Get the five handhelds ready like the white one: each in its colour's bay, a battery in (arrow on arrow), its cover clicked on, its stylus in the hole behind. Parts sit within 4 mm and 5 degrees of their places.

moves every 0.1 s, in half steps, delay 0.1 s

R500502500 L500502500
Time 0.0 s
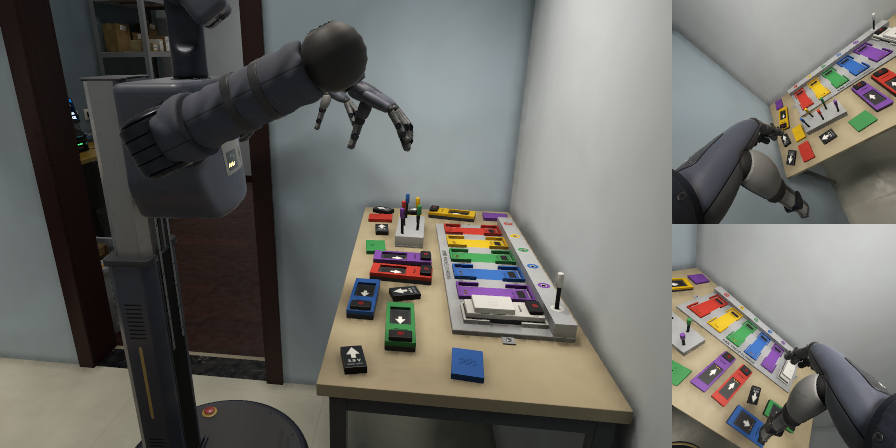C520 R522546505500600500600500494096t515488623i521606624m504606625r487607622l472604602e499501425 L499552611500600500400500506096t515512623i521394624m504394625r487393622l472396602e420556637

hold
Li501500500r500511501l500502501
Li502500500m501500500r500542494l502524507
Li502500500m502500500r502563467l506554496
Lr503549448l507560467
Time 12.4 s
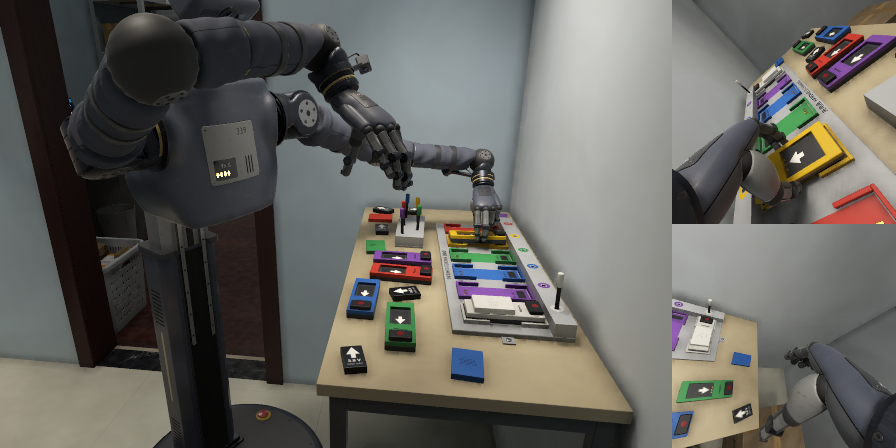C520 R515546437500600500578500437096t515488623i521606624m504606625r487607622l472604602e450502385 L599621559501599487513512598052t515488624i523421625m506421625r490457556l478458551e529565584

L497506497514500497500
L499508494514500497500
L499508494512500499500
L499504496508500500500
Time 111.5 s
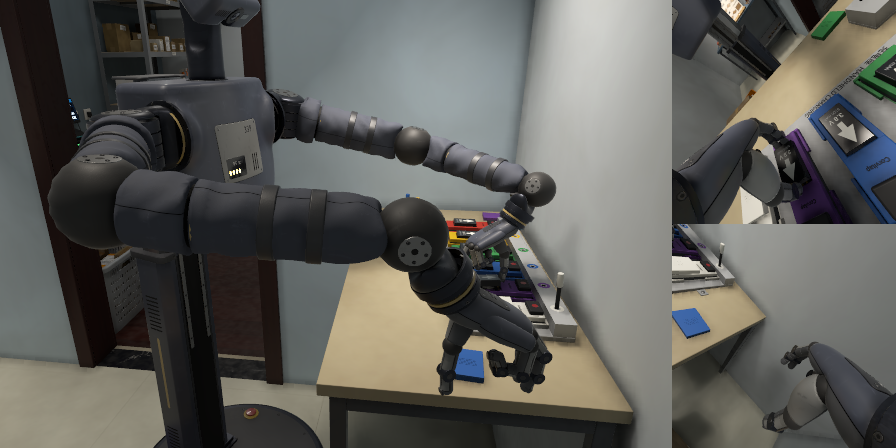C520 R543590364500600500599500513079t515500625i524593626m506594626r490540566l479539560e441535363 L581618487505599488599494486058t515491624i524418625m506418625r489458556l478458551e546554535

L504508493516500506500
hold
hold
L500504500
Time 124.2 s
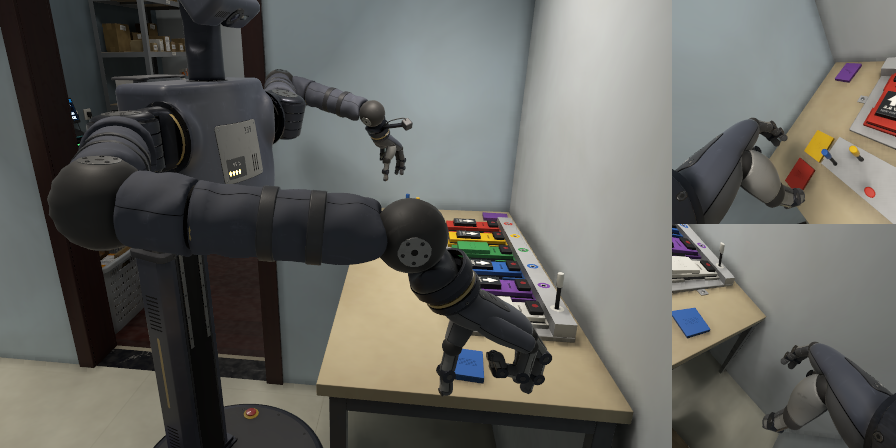C520 R543590363500600500599500513079t515500625i524593626m506594626r490540566l479539560e441535363 L540589613502600500458501409075t515498624i524409625m506409625r491460566l479461560e456523622

L475554541501456504500
L489584521500476502500
L496602509
L499600502500498502500
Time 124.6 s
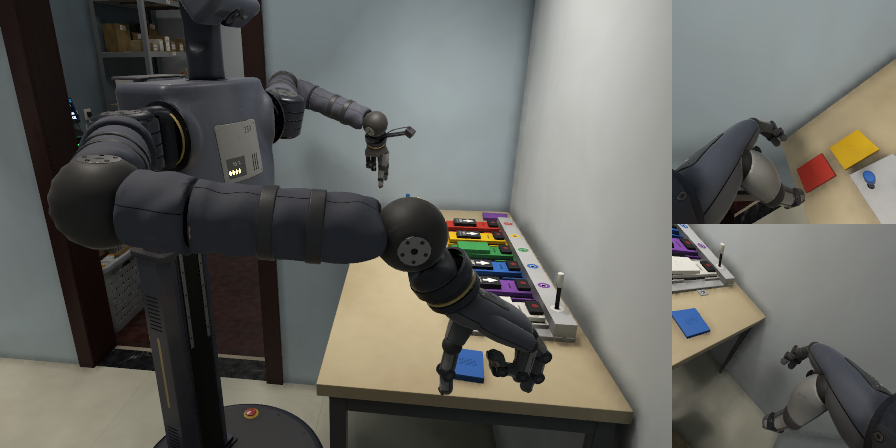C520 R543590363500600500599500513079t515500625i524593626m506594626r490540566l479539560e441535363 L535600620501600500485500401075t515498624i524409625m506409625r491460566l479461560e460524622

L500586500e544520502
L500556500
L500528500
hold
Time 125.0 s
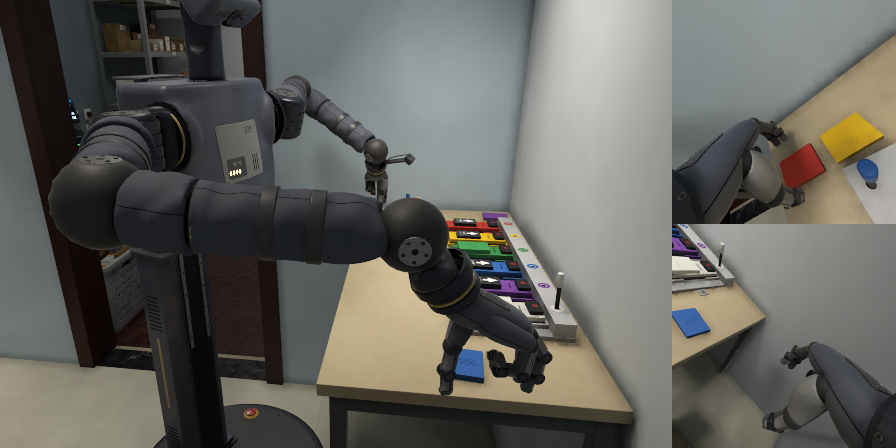C520 R543590364500600500599500513079t515500625i524593626m506594626r490540566l479539560e441535363 L535618621500600500486500401075t515498624i524409625m506409625r491460566l479461560e468527623

L500504498
hold
hold
L500510500t500495500i500506500m500504500
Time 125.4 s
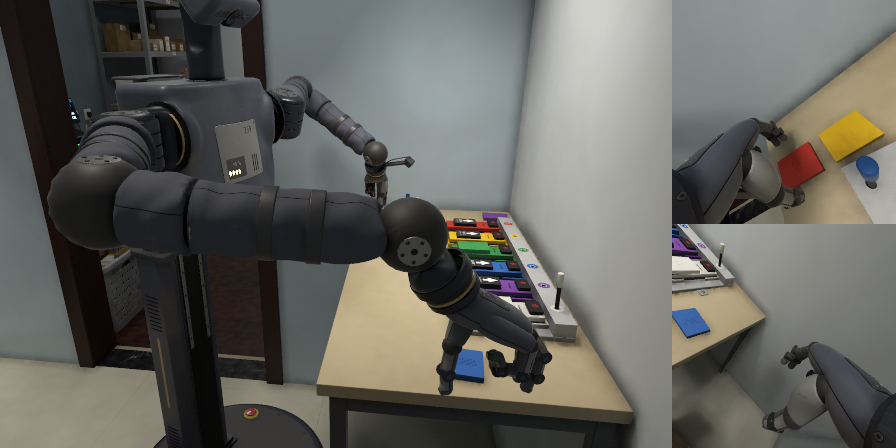C520 R543590363500600500599500513079t515500625i524593626m506594626r490540566l479539560e441535363 L535619620500600500486500401075t515498624i524409625m506409625r491460566l479461560e469528623

L500520502t500494500m500505500
L500530502t500494500i500507500m500505500
L500534502t500495500i500506500m500505500
L500530500t500495500i500506500m500505500
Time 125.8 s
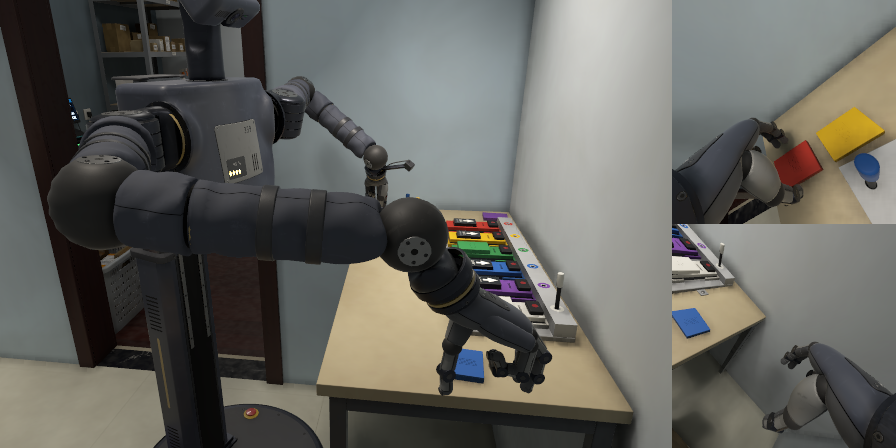C520 R543590363500600500599500513079t515500625i524593626m506594626r490540566l479539560e441535363 L535622621500600500486500401064t515493624i524415625m506413625r491460566l479461560e472528623

L498522500t500495500i500506500m500505500
L498514500t500496500i500505500m500505500
Lt500496500i500501500m500505500
Lt500501500i500499500m500505500
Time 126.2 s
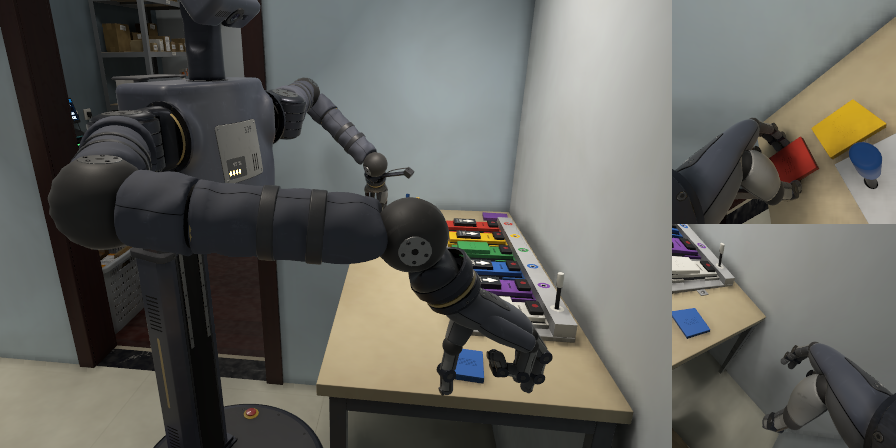C520 R543590363500600500599500513079t515500625i524593626m506594626r490540566l479539560e441535363 L535627621500600500486500401053t515488624i524421625m506420625r491460566l479461560e475529623

Lt500499500i500501500m501500500
Lt501481497i499509499m500507498r499500498l500500499
Lt502463491i498518497m500515495r500500497l500500497
Lt504454485i498523495m499522493r500500497
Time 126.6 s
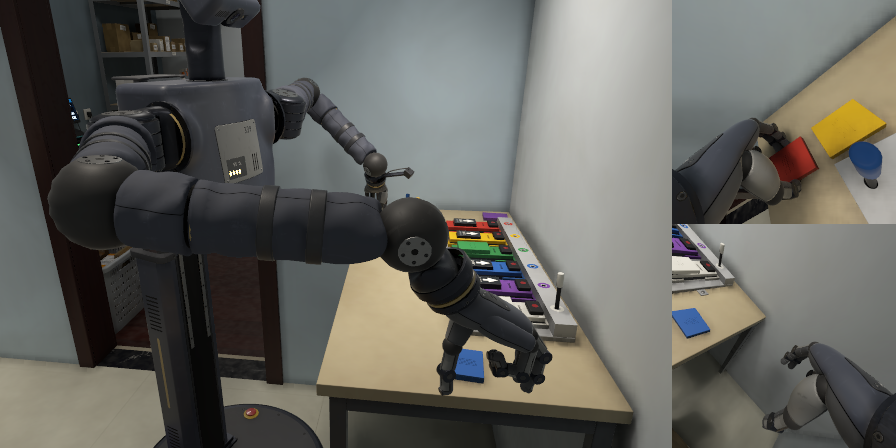C520 R543590363500600500599500513079t515500625i524593626m506594626r490540566l479539560e441535363 L535627621500600500486500401049t515486624i524422625m506422625r490460565l479461559e475529623

Li498524495r500500497l501500497
L500500500t505454484i498525494m499523493r500500497
L500494500r500500497l501499498
L500482500r500500497l500499498
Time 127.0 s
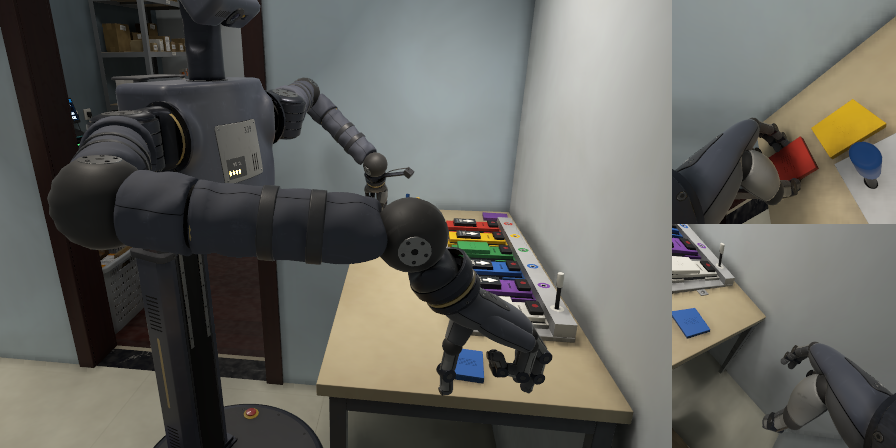C520 R543590363500600500599500513079t515500625i524593626m506594626r490540566l479539560e441535363 L535627621500600500486500401048t515485624i524423625m506423625r490460561l479461555e475529623

L500454500
L500426500r500499497l500500498e451490501
L501406498
L507398494l500499498
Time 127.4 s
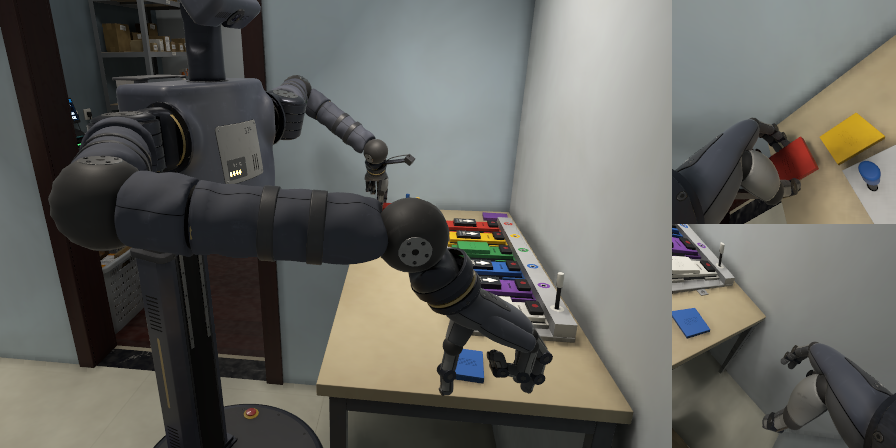C520 R543590363500600500599500513079t515500625i524593626m506594626r490540566l479539560e441535363 L535615621500600500486500401048t515485624i524423625m506423625r491460558l479460553e468527623

L523404486
L543420473r499499499
L572448458
L594476445
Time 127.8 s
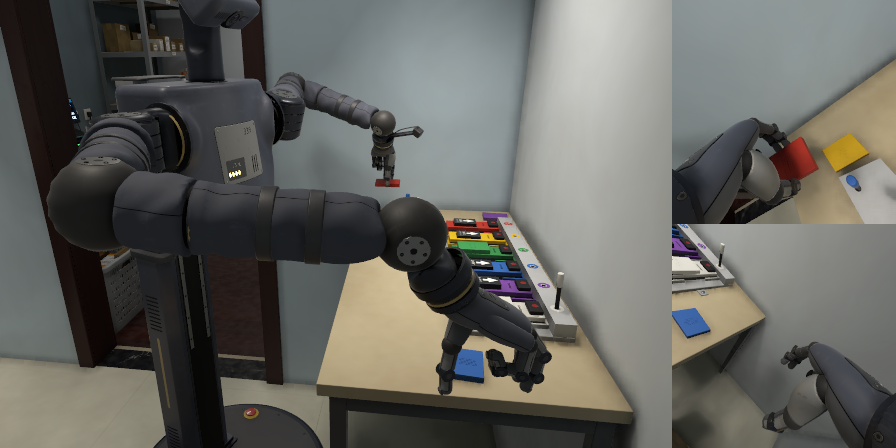C520 R543590363500600500599500513079t515500625i524593626m506594626r490540566l479539560e441535363 L542595617500600500486500401048t515485624i524423625m506423625r490459557l479459551e465525623

L606494438r500498499l500499499
L611502432
L613502430500500498500
L611502432
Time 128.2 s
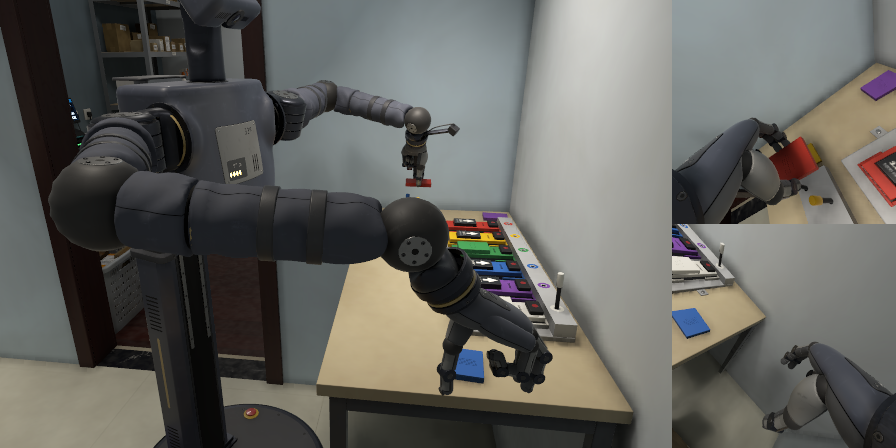C520 R543590364500600500599500513079t515500625i524593626m506594626r490540566l479539560e441535363 L569593601500600500486500401047t515485624i525423625m506423625r490457556l478458551e497532617

L608502435
L602504437e601522439
L584510447e583512441
L564520460
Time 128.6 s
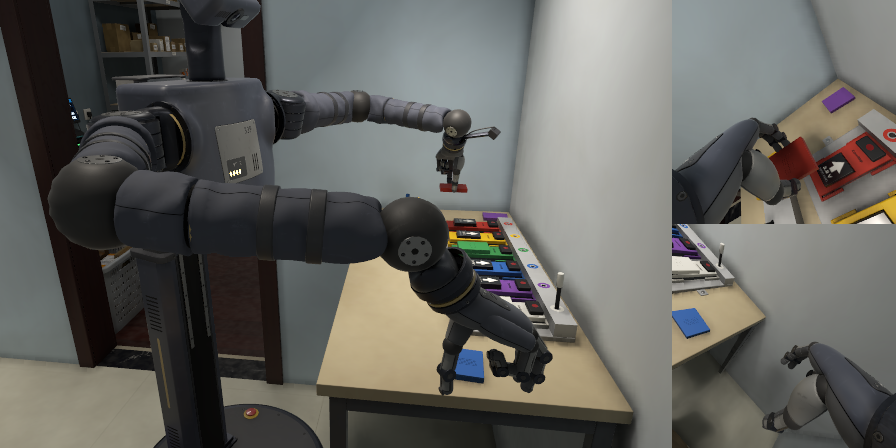C520 R543590363500600500599500513079t515500625i524593626m506594626r490540566l479539560e441535363 L589593588499600500486500401047t515485624i525423625m506423625r490457556l478458551e514537607

L538546479
L517568492
L504580499
L500576502
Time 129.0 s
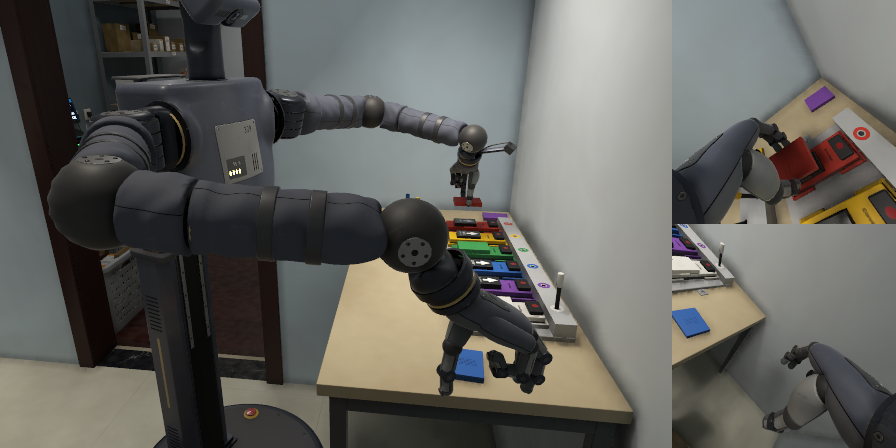C520 R543590363500600500599500513079t515500625i524593626m506594626r490540566l479539560e441535363 L596604584500600500486500401047t515485624i525423625m506423625r490457556l478458551e524540599

L498552500
L498526500
L498510499
L498504500
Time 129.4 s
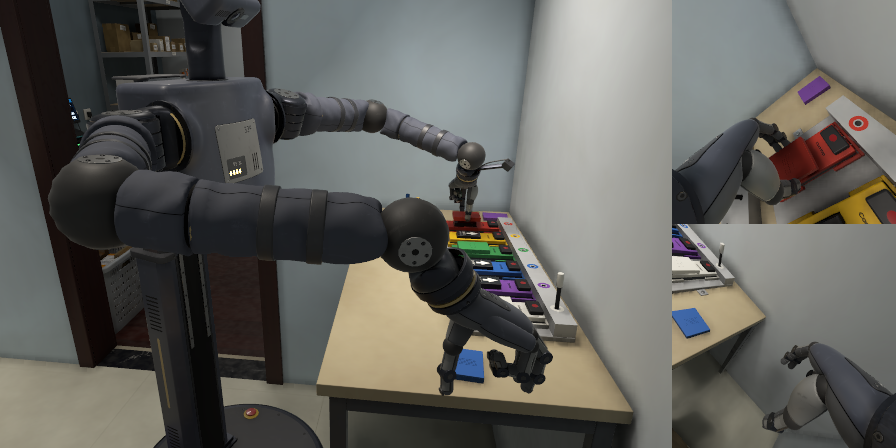C520 R543590363500600500599500513079t515500625i524593626m506594626r490540566l479539560e441535363 L596614584500600500486500401047t515485624i525423625m506423625r490457556l478458551e525543598

L500502500t506453483i497525494
hold
hold
L500502502
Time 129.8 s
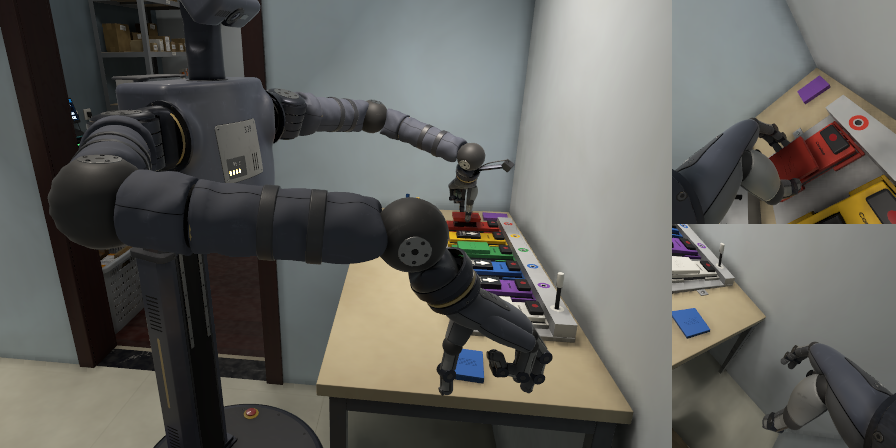C520 R543590363500600500599500513079t515500625i524593626m506594626r490540566l479539560e441535363 L596614584500600500486500401047t516485624i524423625m506423625r490457556l478458551e525544598

L499502506500498500500
L499506506
L501510504
L500512502
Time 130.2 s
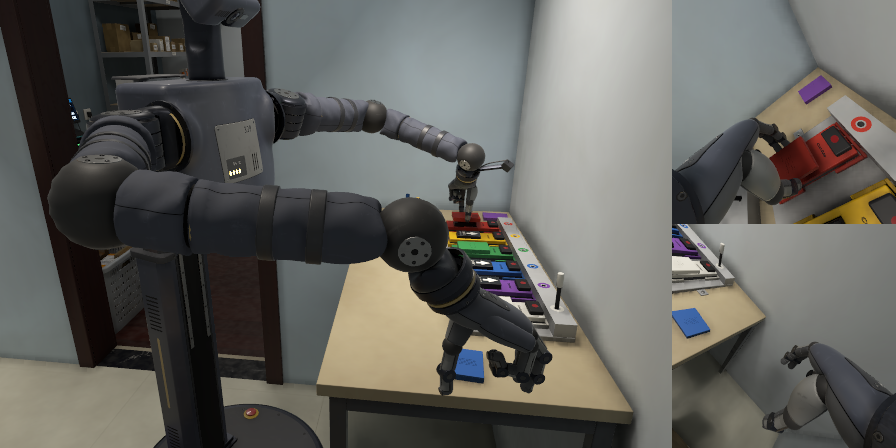C520 R543590363500600500599500513079t515500625i524593626m506594626r490540566l479539560e441535363 L596615585500600500487500401047t516485624i524423625m506423625r490457556l478458551e525544598

L500512500
L500512500
L500512500
L498512500
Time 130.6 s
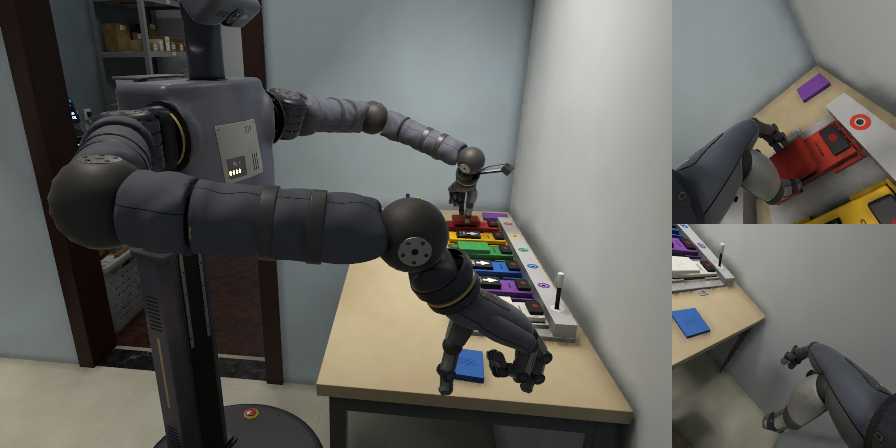C520 R543590363500600500599500513079t515500625i524593626m506594626r490540566l479539560e441535363 L596617585500600500487500401047t516485624i524423625m506423625r490457556l478458551e525545597

L498512500
L500516500
L500522500
L500534500
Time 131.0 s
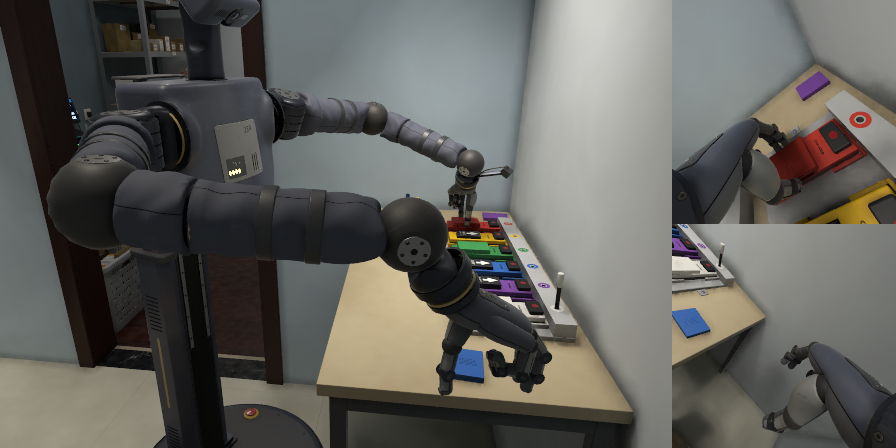C520 R543590363500600500599500513079t515500625i524593626m506594626r490540566l479539560e441535363 L596619585501600500487500401047t516485624i524423625m506423625r490457556l478458551e525545597

L500544500
L500550500t503454483i498525494
L500554500e508508490
L500554500
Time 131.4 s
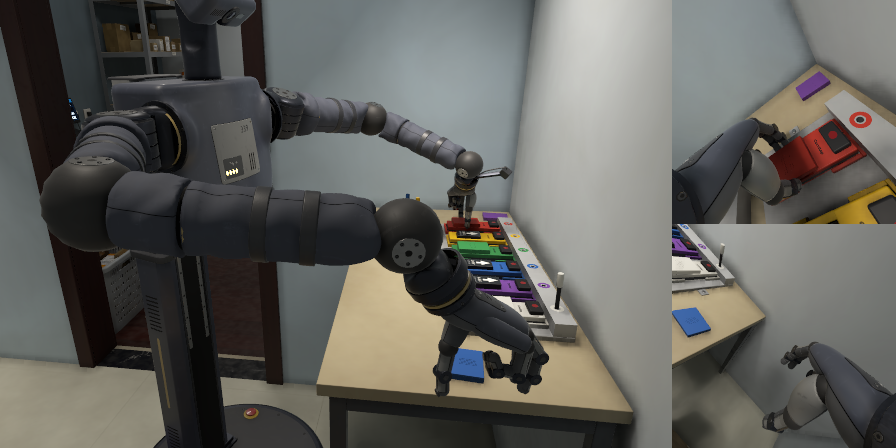C520 R542590363501600500599499513079t515500625i524593626m506594626r490540566l479539560e441535363 L596620585503600501488501401047t516486624i524424625m506424623r490457556l478458551e526545596

hold
hold
L500538500t501475495i498512498m500511498
L500522500t500499500i500500501m500500501
L500508500t500501500i500499500m500499500
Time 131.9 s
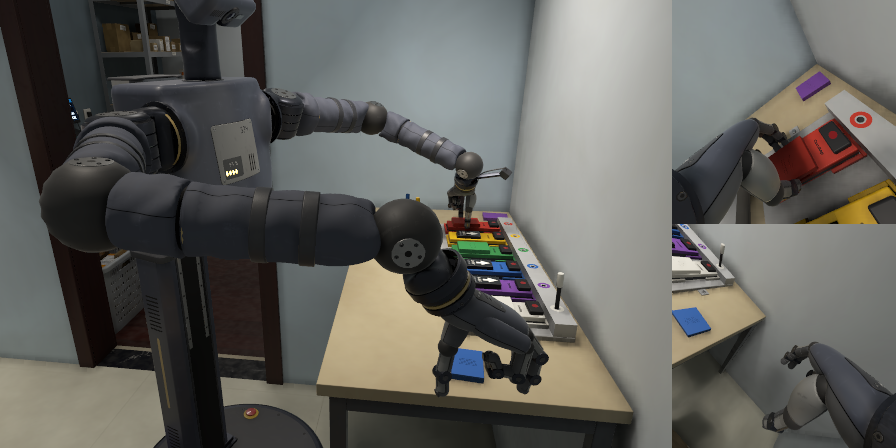C520 R542590363501600500599499513079t515500625i524593626m506594626r490540566l479539560e441535363 L596620586502600501487501401048t516486624i524424625m506424623r490457556l478458551e526545596

L500494498t500502500i500498500m500498500
L500484498t500503500i500497500m500497500
L500474498t500507500i500492500m500492501r500501502l500501501
L498450500t500513500i500485500m500484501r500504504l501503503
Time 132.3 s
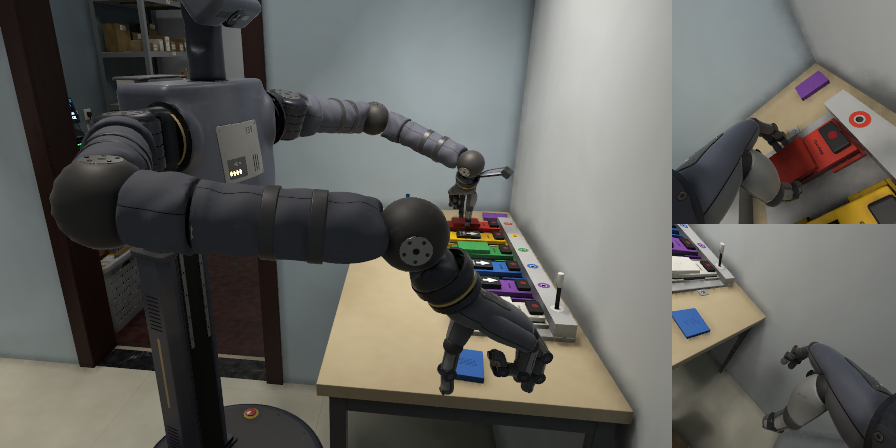C520 R543590364500600500599500513079t515500625i524593626m506594626r490540566l479539560e441535363 L596618585500600500487500401056t516490624i524420625m506420624r490457556l478458551e525544597

L499426502t499517500i500479500m500478501r500501505l500501504
L499408502500504500500t499515499i500484499m500482500r500501503l500501503
L493402506500508502500t500508499m500492500r500499504l501501505
L481418515500522502500t500502500
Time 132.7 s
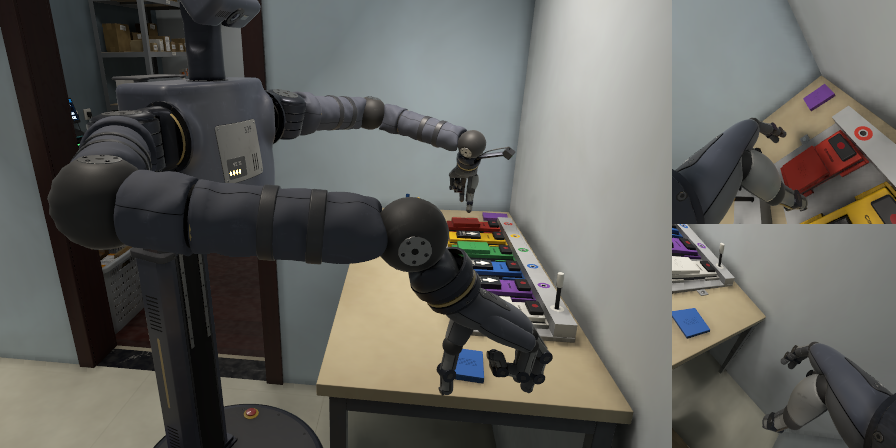C520 R543590363500600500599500513079t515500625i524593626m506594626r490540566l479539560e441535363 L596603586500600500486500401095t515508624i524397625m506398625r490459561l478460554e523541600

L468440528500540500500r500499503l501500504
L451468545500560500500i500496499r500500502l500500502
L439490554498576500500
L430500560498584500500r500501501e356472567
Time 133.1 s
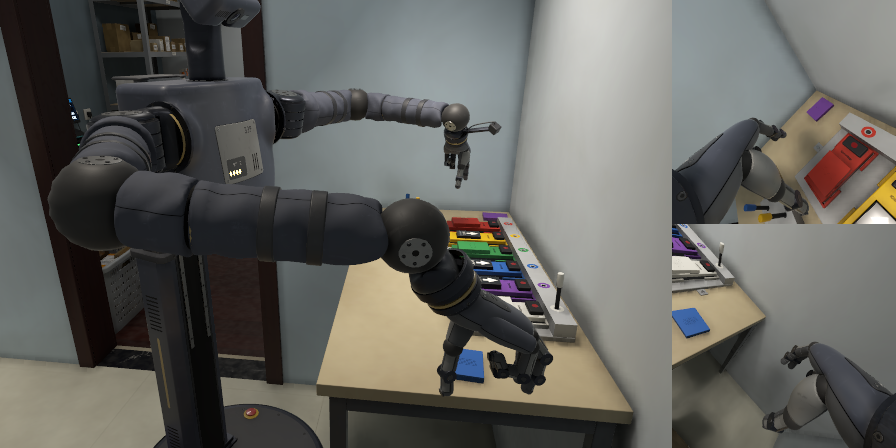C520 R543590363500600500599500513079t515500625i524593626m506594626r490540566l479539560e441535363 L589589591500600500458500409096t515510624i524400626m506396625r490458564l479461559e509535611

L428502560500586500500e350474550
L431504557498586500500r500501501e358476532
L435504555498582500500e376462515
L444506550498572499500e408446501
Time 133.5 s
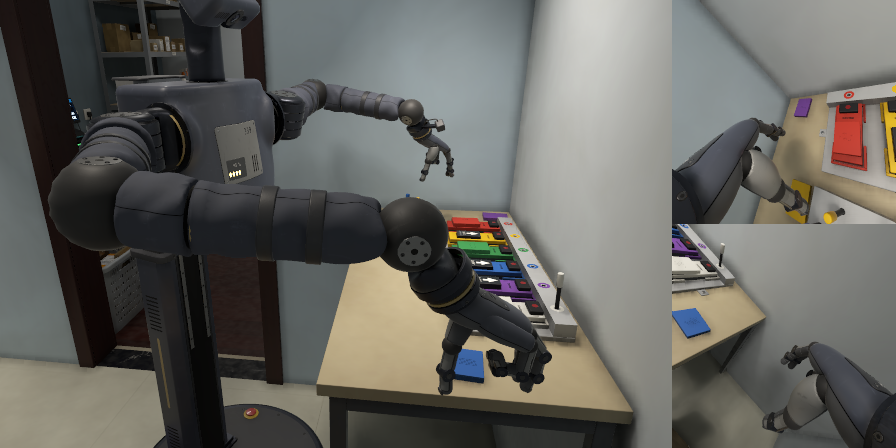C520 R543590364500600500599500513079t515500625i524593626m506594626r490540566l479539560e441535363 L574589604499600500412499453096t515510624i524397625m506396625r490460566l479461560e478529622

L453506544500560498500e437456496
L460512538500552500500
L469536532500542500500
L477564524500532500500
